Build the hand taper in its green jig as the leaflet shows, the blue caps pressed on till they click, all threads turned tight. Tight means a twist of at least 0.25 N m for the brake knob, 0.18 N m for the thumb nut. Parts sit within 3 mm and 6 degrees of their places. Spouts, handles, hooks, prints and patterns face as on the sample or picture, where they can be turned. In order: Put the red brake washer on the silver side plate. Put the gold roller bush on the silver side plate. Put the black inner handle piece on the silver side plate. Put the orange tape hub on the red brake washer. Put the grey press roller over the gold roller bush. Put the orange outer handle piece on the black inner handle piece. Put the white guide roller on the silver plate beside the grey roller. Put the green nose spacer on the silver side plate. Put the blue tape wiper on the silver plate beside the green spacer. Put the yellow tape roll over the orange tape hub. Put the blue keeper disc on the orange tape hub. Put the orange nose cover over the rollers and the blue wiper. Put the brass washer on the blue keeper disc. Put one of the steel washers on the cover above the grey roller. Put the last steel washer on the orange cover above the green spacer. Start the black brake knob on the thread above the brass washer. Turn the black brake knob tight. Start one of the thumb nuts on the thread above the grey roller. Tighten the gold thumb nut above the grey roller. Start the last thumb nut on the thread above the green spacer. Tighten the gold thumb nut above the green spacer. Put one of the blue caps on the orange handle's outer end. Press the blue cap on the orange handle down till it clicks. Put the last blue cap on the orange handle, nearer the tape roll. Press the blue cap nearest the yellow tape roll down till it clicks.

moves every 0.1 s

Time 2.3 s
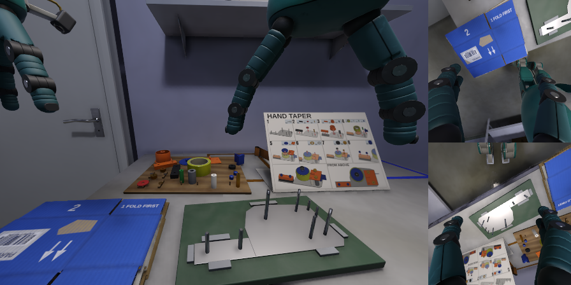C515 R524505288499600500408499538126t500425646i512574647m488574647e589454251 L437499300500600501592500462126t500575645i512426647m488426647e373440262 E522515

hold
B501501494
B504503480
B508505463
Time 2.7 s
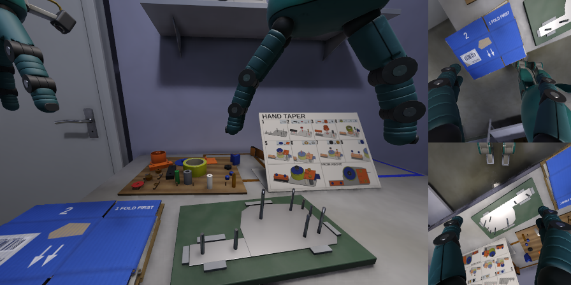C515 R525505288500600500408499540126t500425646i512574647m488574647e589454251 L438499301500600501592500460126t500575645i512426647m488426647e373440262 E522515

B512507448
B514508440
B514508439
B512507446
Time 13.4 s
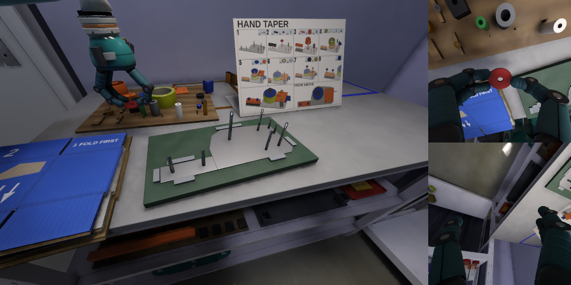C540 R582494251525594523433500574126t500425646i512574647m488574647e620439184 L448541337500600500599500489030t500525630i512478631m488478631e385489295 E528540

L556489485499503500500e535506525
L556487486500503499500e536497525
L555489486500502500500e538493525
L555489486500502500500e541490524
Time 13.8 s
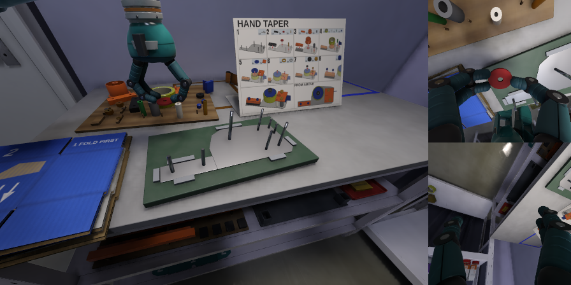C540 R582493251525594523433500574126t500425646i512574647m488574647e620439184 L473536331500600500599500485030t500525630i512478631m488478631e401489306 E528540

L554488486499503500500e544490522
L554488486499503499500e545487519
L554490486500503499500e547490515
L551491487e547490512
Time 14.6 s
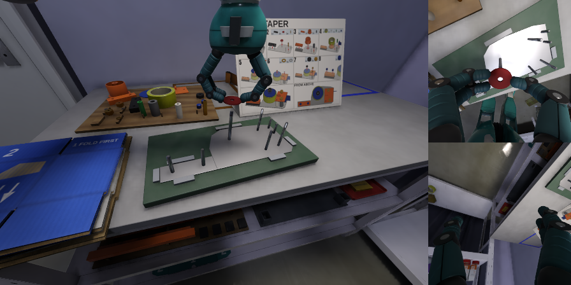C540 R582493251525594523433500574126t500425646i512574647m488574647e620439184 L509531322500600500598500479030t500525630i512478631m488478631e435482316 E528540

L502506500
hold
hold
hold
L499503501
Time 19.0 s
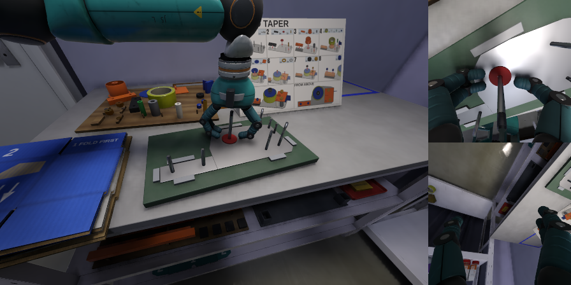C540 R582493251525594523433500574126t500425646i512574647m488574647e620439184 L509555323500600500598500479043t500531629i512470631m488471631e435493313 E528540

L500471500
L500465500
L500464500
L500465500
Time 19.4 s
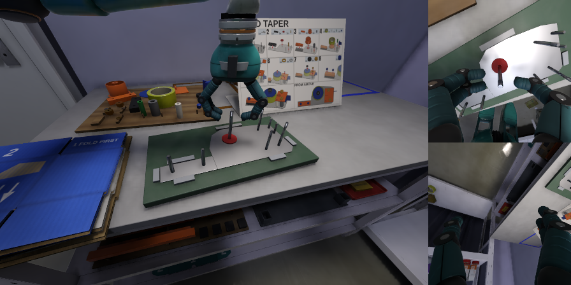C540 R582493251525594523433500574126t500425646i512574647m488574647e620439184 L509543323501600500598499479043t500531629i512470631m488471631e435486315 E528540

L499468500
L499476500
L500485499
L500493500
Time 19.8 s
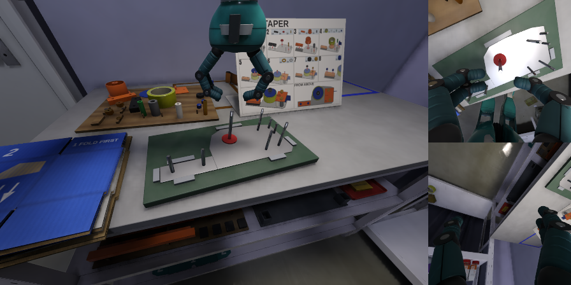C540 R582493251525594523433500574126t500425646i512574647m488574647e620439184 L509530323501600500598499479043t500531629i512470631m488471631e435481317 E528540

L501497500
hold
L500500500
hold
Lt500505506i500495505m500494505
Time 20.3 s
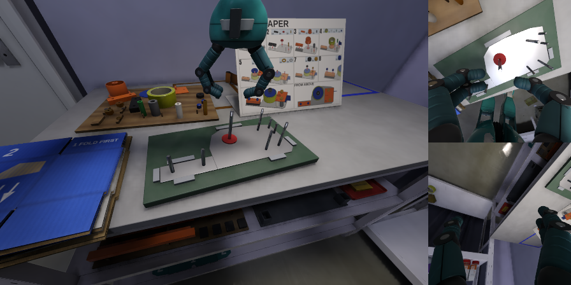C540 R582493251525594523433500574126t500425646i512574647m488574647e620439184 L509529323501600500598499479043t500531629i512470631m488471631e435481317 E528540

Lt500518515i500481514m500481514
Lt500532516i500466515m500466515
Lt500533510i500464509m500464509
Lt500523502m500476502
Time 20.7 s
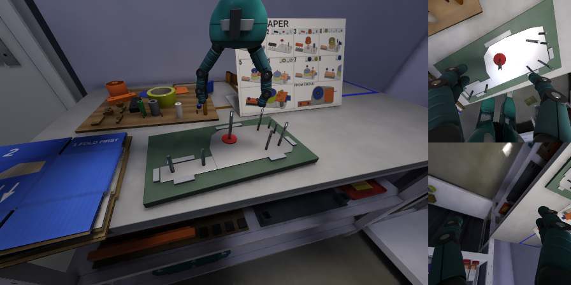C540 R582493251525594523433500574126t500425646i512574647m488574647e620439184 L509529323501600500598499479107t500561647i512437647m488438647e435481317 E528540

Lt500514498i500489499m500488499
Lt500507499
Li500499500m500499500
L500499500t500495500i500505500m500505500
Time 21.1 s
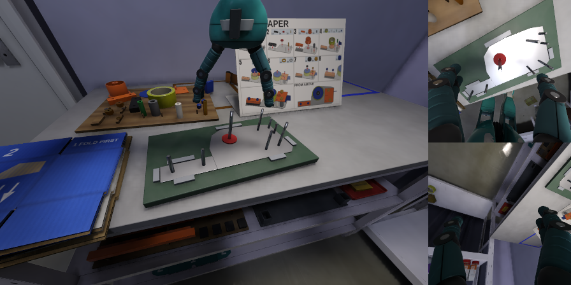C540 R582493251525594523433500574126t500425646i512574647m488574647e620439184 L509529323501600500598499479126t500575646i512426646m488426646e435481317 E528540

L500495500t500488500i500513500m500513500
L499490501t500489500m500512500
L495485507t500491500i500511500m500511500
L490484516t500493500i500512500m500511500e493485502
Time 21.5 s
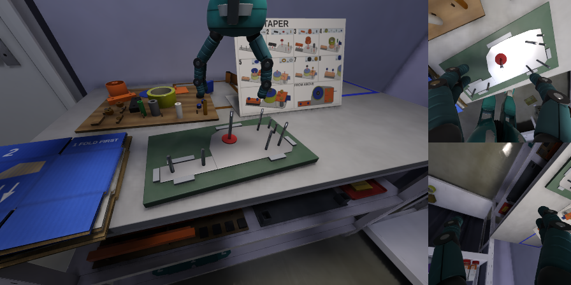C540 R582493251525594523433500574126t500425646i512574647m488574647e620439184 L508526324501600500598499479105t500562646i512440647m488440647e434479317 E528540

L482493529t500494499i500512500m500512500e485484502
L475504539t500494499i500511500m500511500e481490500
L472512546t500493500i500512500m500512500
L475513549t500492500i500512500m500512500
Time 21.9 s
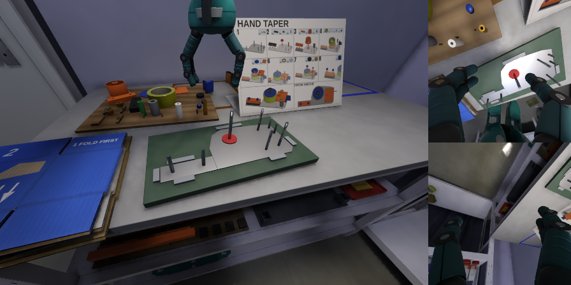C540 R582493251525594523433500574126t500425646i512574647m488574647e620439184 L499526340501600500598499479083t500554646i512454647m488454647e427474317 E528540

L482516550t500491500i500512500m500512500
L489517548t500491500i500512500m500512500
L495522534t500491500i500512500m500512500
L499527518t500491500i500512500m500512500
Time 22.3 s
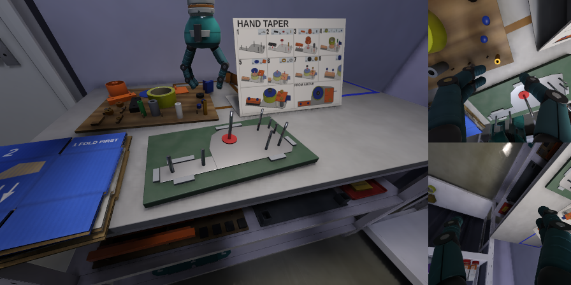C540 R582493251525594523433500574126t500425646i512574647m488574647e620439184 L492535359500600499598500479055t500542646i512471647m488470647e430476317 E528540

L501523506t500489500i500512500m500513500
L501515501t500488500i500506500m500506500
L500507500t500488500i500506500m500506500
L500503500t500488500
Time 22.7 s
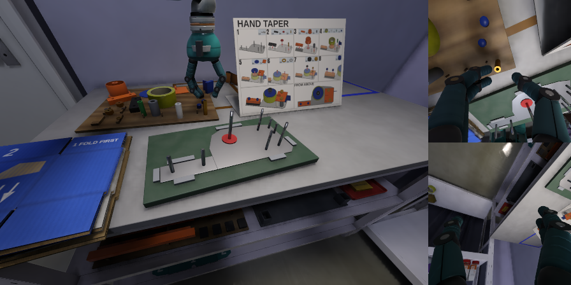C540 R582493251525594523433500574126t500425646i512574647m488574647e620439184 L492541360500600500598500479034t500530646i512479647m488479647e432479317 E528540

Lt500498499m500503499
Lt500495498i500505498m500506498
Lt500497500i500501500m500501500
Lt500494499i500503499m500503499
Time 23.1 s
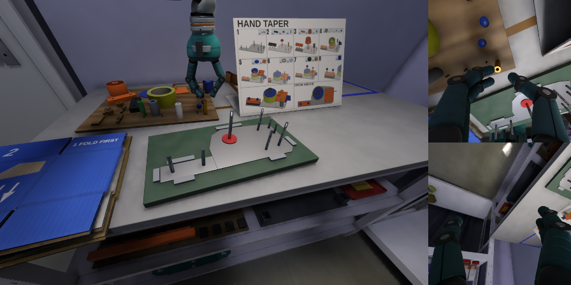C540 R582493251525594523433500574126t500425646i512574647m488574647e620439184 L492541360500600500598500479022t500523645i512483646m488484646e432479317 E528540

Lt500491498i500506498m500505498
Lt500499501i500498501m500498501
Lt500500501i500499500m500499500
Li500495501m500496501
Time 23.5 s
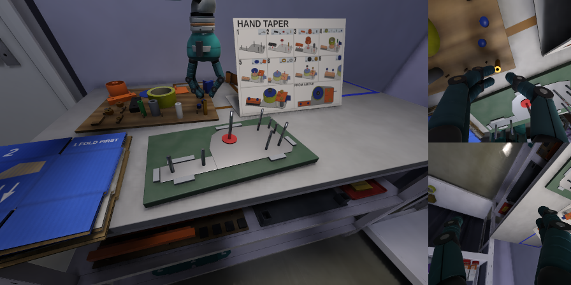C540 R582493251525594523433500574126t500425646i512574647m488574647e620439184 L492541360500600500598500479018t500519645i512484646m488484646e432479317 E528540

Lm500498501
hold
L500505501
L500512503
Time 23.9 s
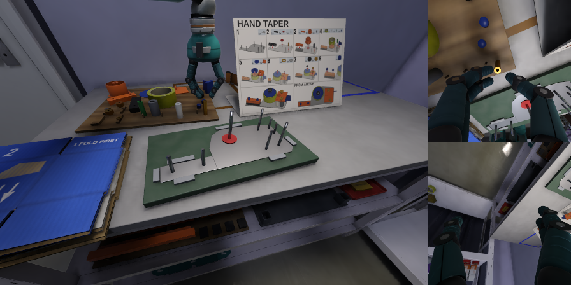C540 R582493251525594523433500574126t500425646i512574647m488574647e620439184 L493542360500600500598500479020t500519645i512482646m488482647e432480317 E528540

L500519503
L500522501
L500519500
L500513500
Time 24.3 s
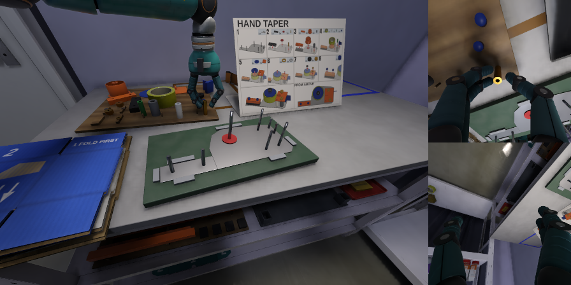C540 R582493251525594523433500574126t500425646i512574647m488574647e620439184 L492550361500600500598500479020t500519645i512481646m488482647e433483316 E528540

L500506500
hold
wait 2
Lt500496501i500504501m500505500
hold
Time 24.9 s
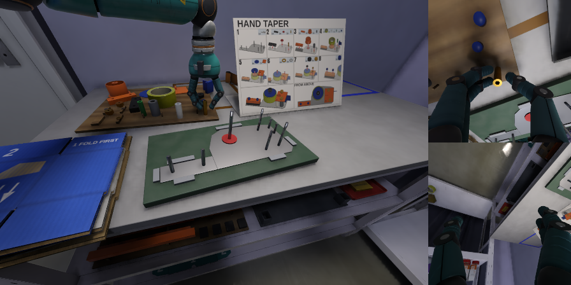C540 R582493251525594523433500574126t500425646i512574647m488574647e620439184 L492552361500600500598500479019t500518645i512482647m488483647e434484316 E528540

Lt500495500i500505500m500506500
Lt500494500i500506500m500506500
Lt500494500i500506500m500506500
Lt500495500i500506500m500506500
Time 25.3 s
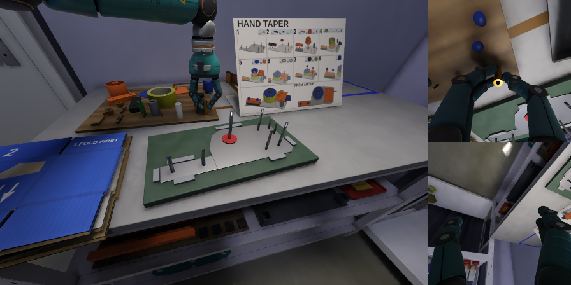C540 R582493251525594523433500574126t500425646i512574647m488574647e620439184 L492552361500600500598500479006t500512646i512488647m488489647e434484316 E528540

Lt500499499i500506499m500501499
Lt500497499i500502499m500503499
Lt500494497i500503498m500505498
Lt500494498i500502499m500504499
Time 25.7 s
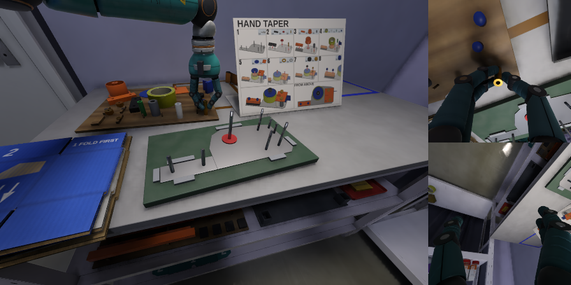C540 R582493251525594523433500574126t500425646i512574647m488574647e620439184 L492552361500600500598500479004t500512646i512491647m488490647e434484316 E528540

L500497500t500495498
L500493500
L500484500m500504498
L500475500
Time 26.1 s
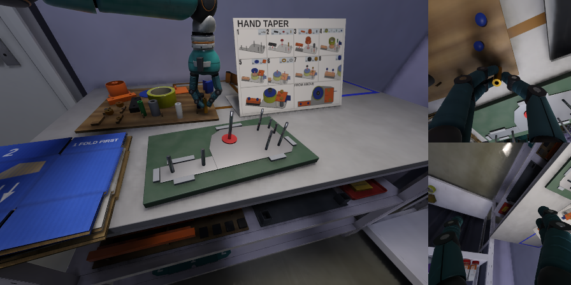C540 R582493251525594523433500574126t500425646i512574647m488574647e620439184 L492548361500600500598500479003t500511646i512490647m488490647e433483316 E528540

L500468500
L500465500
L502465492500502500500
L507469479500505500500
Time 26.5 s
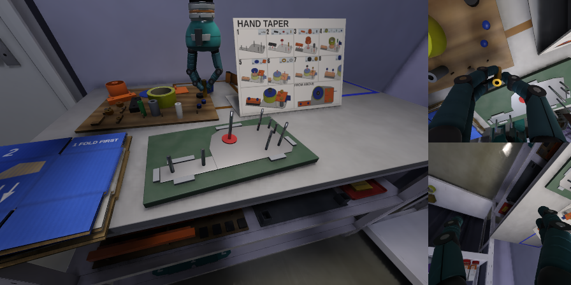C540 R582493251525594523433500574126t500425646i512574647m488574647e620439184 L493534360500600500597500478003t500511646i512490647m488490647e431476317 E528540

L513476464500508500500i500503498
L518482452500511500500
L525485449499512501500
L534485452499513501500t500495498i500503499m500505498
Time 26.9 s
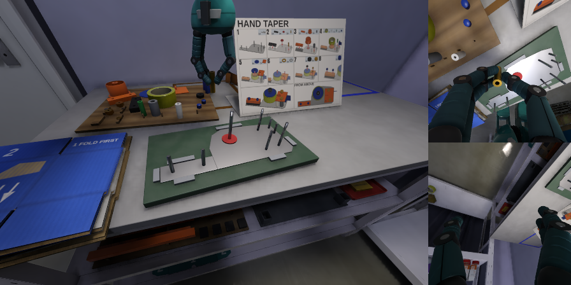C540 R582493251525594523433500574126t500425646i512574647m488574647e620439184 L499526344501600501594500466003t500511646i512490646m488490647e430473318 E528540

L543486459499514500500
L550487466500514500500
L553487470500513500500
L553487472500513500500
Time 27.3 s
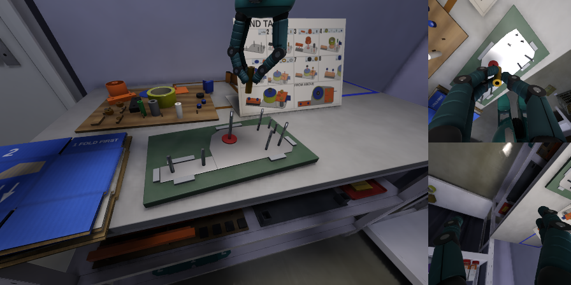C540 R582493251525594523433500574126t500425646i512574647m488574647e620439184 L522519326500600500584500445003t500510646i512490647m488491647e448471317 E528540

L548492475500512500500
L541502478500511500500
L528514485500507499500
L512526494500503499500
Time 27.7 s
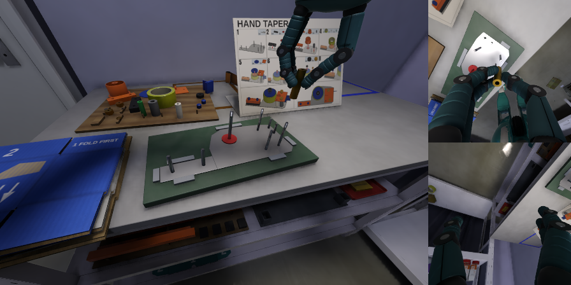C540 R582493251525594523433500574126t500425646i512574647m488574647e620439184 L538518317500600500575500433003t500510646i512490647m488491647e465470313 E528540

L502529499
L499522501
L500512500
hold
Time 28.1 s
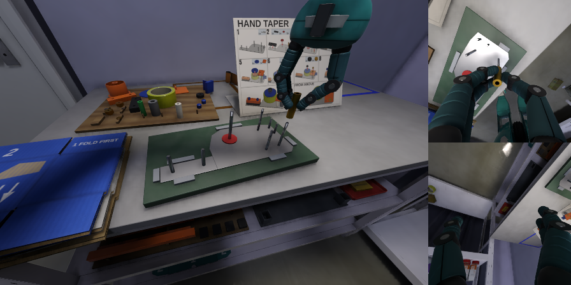C540 R582493251525594523433500574126t500425646i512574647m488574647e620439184 L540529316500600500574500433003t500510646i512490647m488491647e465475313 E528540

hold
hold
L500501500500500501500
L501503501500500502500
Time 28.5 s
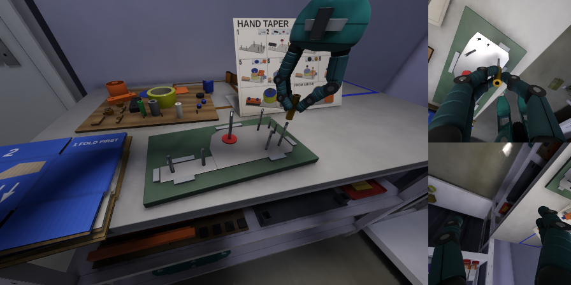C540 R582493251525594523433500574126t500425646i512574647m488574647e620439184 L540529316500600500574500433003t500510646i512490647m488491647e465475313 E528540

L502504501500500502500
L501504501500500502500
L500502500500500502500
hold
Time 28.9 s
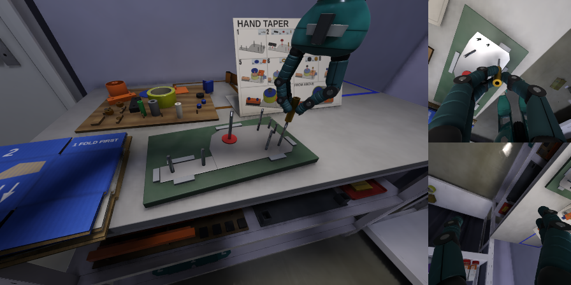C540 R582493251525594523433500574126t500425646i512574647m488574647e620439184 L540531316496600500574503432003t500510646i512490647m488491647e468475312 E528540

L500500500
hold
L500501500
L500502500
L500504500
L500505500
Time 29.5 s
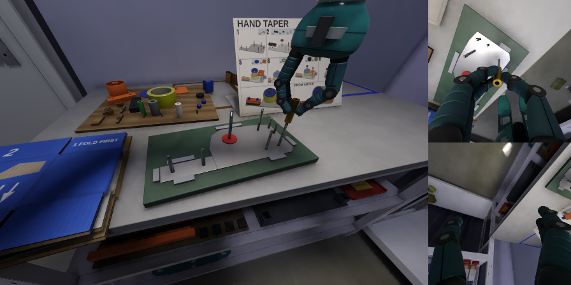C540 R582493251525594523433500574126t500425646i512574647m488574647e620439184 L540532316496600500574503433003t500510646i512490647m488491647e468476312 E528540

L500507500
L500513500
L500518500e499513498
L500521500
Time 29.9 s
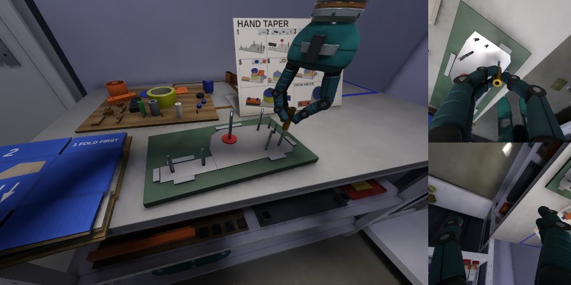C540 R582493251525594523433500574126t500425646i512574647m488574647e620439184 L540536316496600500574503432003t500510646i512490647m488491647e468479311 E528540

L500521500
L500520500
L500519500
L500513500
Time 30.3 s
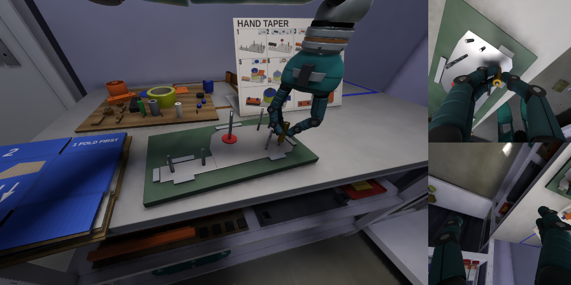C540 R582493251525594523433500574126t500425646i512574647m488574647e620439184 L540545316496600500574503432003t500510646i512490647m488491647e468484310 E528540

L500508500
hold
hold
hold
L500500500t500498499i500502500m500502499
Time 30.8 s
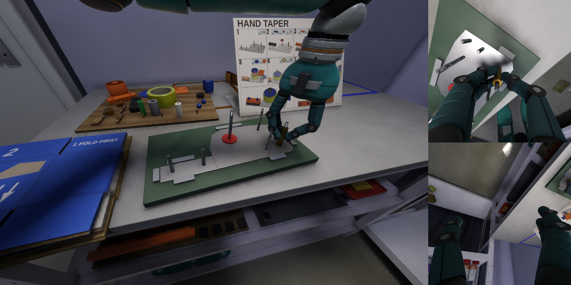C540 R582493251525594523433500574126t500425646i512574647m488574647e620439184 L540548316496600500574503432003t500510646i512490647m488491647e468485310 E528540

Lt500501500i500501500m500501500
Lt500502500i500499500m500498500
Lt500502500i500497500m500497500
Lt500503500i500495500m500496500
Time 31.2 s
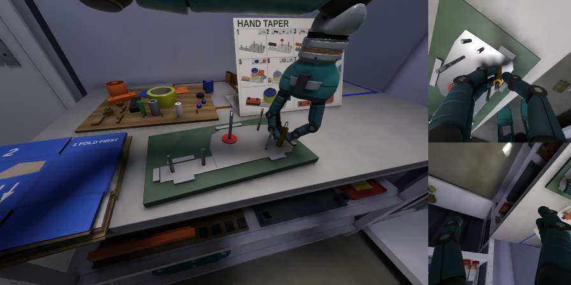C540 R582493251525594523433500574126t500425646i512574647m488574647e620439184 L540548316496600500574503432006t500513646i512489647m488489647e468485310 E528540

Lt500507500i500491500m500492500
Lt500515500i500484500m500484500
Lt500521500i500479500m500479500
Lt500525500i500475500m500475500
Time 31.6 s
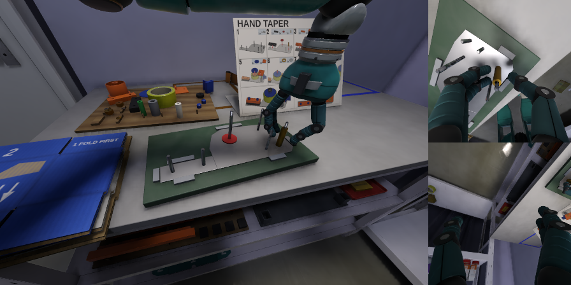C540 R582493251525594523433500574126t500425646i512574647m488574647e620439184 L540548316496600500574503432036t500527646i512474647m488474647e468485310 E528540

Lt500526499i500473499m500473499
Lt500527499i500472499m500473499
Lt500521499i500478499m500478499
Lt500514500
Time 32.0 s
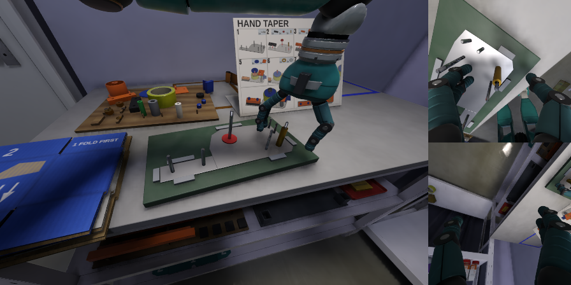C540 R582493251525594523433500574126t500425646i512574647m488574647e620439184 L540548316496600500574503432099t500559646i512442647m488442647e468485310 E528540

hold
hold
hold
Lm500499500
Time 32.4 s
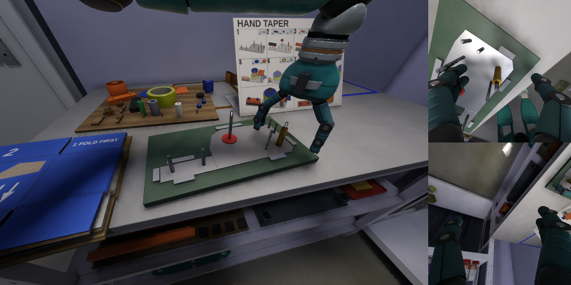C540 R582493251525594523433500574126t500425646i512574647m488574647e620439184 L540548316496600500574503432111t500565646i512436646m488437647e468485310 E528540

hold
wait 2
L500496500
L500491500500500499500
L500482500500500498500
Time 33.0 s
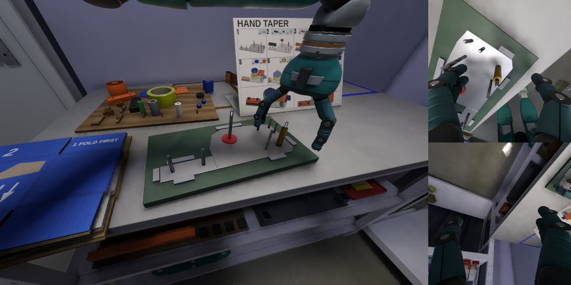C540 R582493251525594523433500574126t500425646i512574647m488574647e620439184 L540545316497600500574502432112t500566646i512436646m488436647e467484310 E528540

L499473500500500498500
L499466500500500498500
L500463500
L495466502499497499500
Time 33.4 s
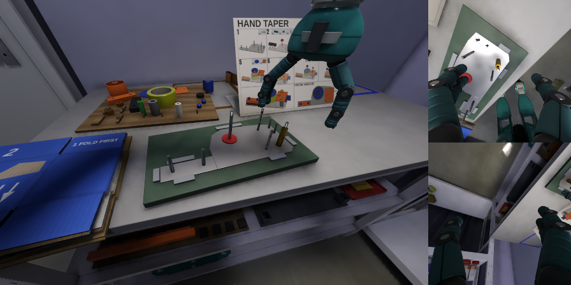C540 R582493251525594523433500574126t500425646i512574647m488574647e620439184 L540531316500600500574500433112t500566646i512436646m488436647e466477312 E528540

L486471507500491500500
L473481514500482500500
L460491522500473500500
L450500526499468500500e453506508
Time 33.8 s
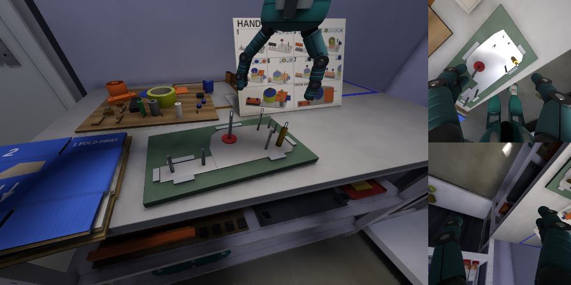C540 R582493251525594523433500574126t500425646i512574647m488574647e620439184 L529524322501600501589500453112t500566646i512436646m488436647e455473316 E528540

L446504528499465500500
L446505529499464501500
L446506529499464501500
L447505529500464500500
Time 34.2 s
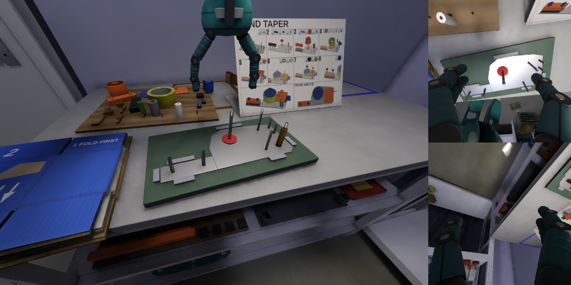C540 R582494251525594523433500574126t500425646i512574647m488574647e620439184 L502526336501600500599500512112t500566646i512436646m488436647e433476317 E528540

L446505529500464500500
L446504529500464501500
L446505529500464501500
L447505529500464500500
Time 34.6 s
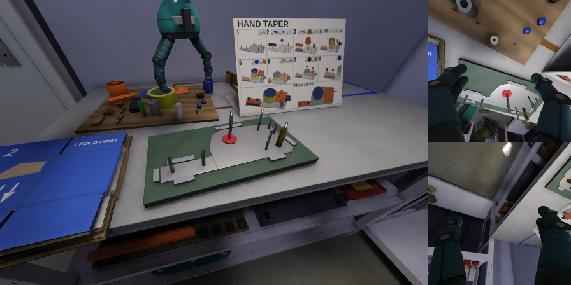C540 R582494251525594523433500574126t500425646i512574647m488574647e620439184 L479528349500600500578500562112t500566646i512436646m488436647e415475314 E528540

L447505529500464500500
L446504529500464500500
L446505529500464500500
L447505529500464500500
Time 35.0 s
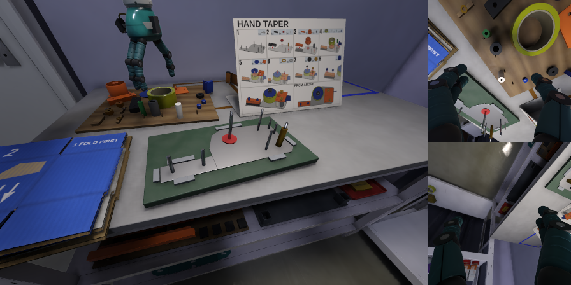C540 R582493251525594523433500574126t500425646i512574647m488574647e620439184 L458530360501600500541500591112t500566646i512436646m488436647e402473310 E528540

L446505529499464500500
L447505529500465500500
L449506528500466501500
L457512524500471501500
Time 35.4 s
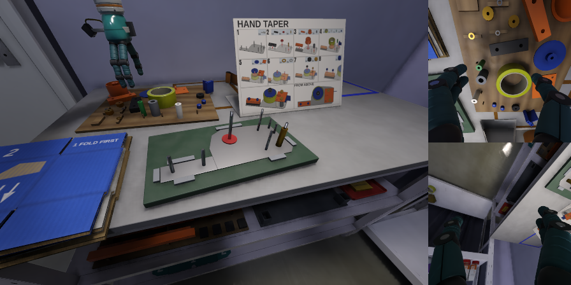C540 R582493251525594523433500574126t500425646i512574647m488574647e620439184 L432533373501600500483501599112t500566646i512436646m488436647e397472307 E528540

L469520518500479500500
L482528511500488500500
L493532505501495501500
L499529501501499501500
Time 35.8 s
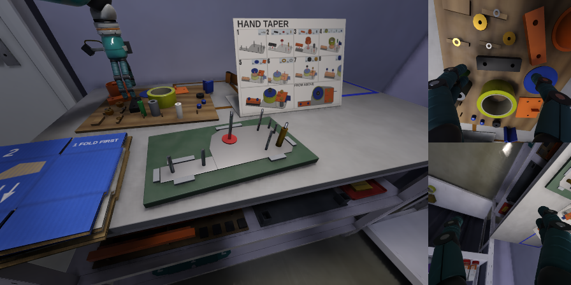C540 R582494251525594523433500574126t500425646i512574647m488574647e620439184 L425545377500600500468500595112t500566646i512436646m488436647e399477308 E528540

L501521499
L501512500
hold
hold
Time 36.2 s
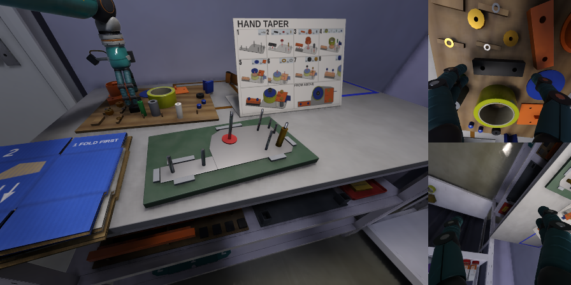C540 R582493251525594523433500574126t500425646i512574647m488574647e620439184 L425550377500600500468500595112t500566646i512436646m488436647e400480308 E528540

hold
L498503499
L497507498
L497512498
L498515499
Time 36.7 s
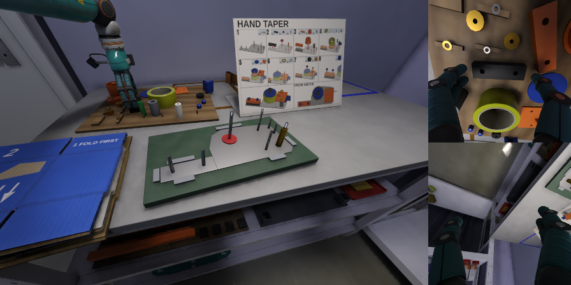C540 R582493251525594523433500574126t500425646i512574647m488574647e620439184 L424553376500600500468500595112t500566646i512436646m488436647e399481307 E528540

L500513500
L501508500
L500504500
hold
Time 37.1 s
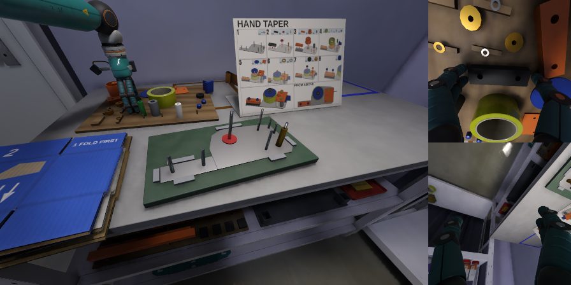C540 R582493251525594523433500574126t500425646i512574647m488574647e620439184 L424557376500600500468500595112t500566646i512436646m488436647e400483307 E528540

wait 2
Lt500495500i500506500m500505500
hold
Lt500495500i500506500m500505500
Li500506500m500505500
